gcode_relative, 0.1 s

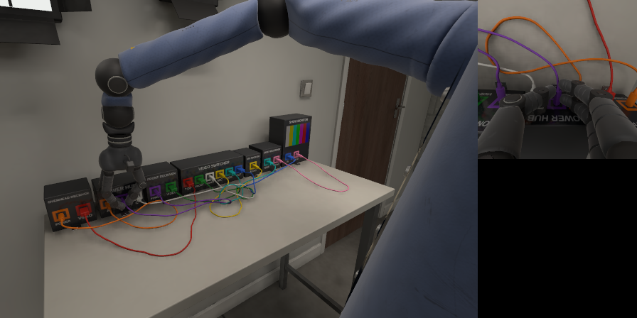R 837 127 55, 10 6 -99, 0 100 6, 4, tips 0 -13 176, 15 11 178, -15 15 177. Base. Camera 82 250 423, 77 -55 -33, -58 -81 0

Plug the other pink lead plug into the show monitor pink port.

G91 G1 X0.1 Y-0.6 Z1.1 A0.0 B0.0 C0.0 S0.0
